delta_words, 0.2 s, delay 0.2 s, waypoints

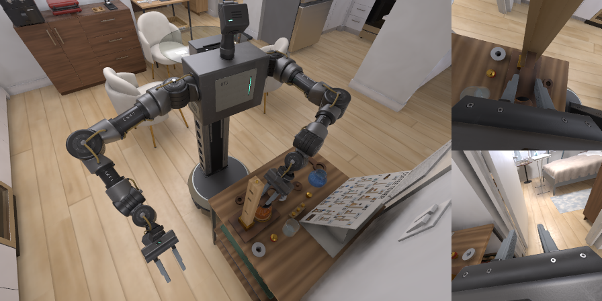R -147 763 118, 57 33 -75, -80 0 -60, 44. L 181 775 390, -47 82 -33, -58 -1 81, 33. Base. Camera 953, 2 77 64, 100 -2 0

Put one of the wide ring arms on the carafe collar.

R right 1 tipaway 0 L left 10 near 7 tipnear 1 ccw 1 close 9 B500500501
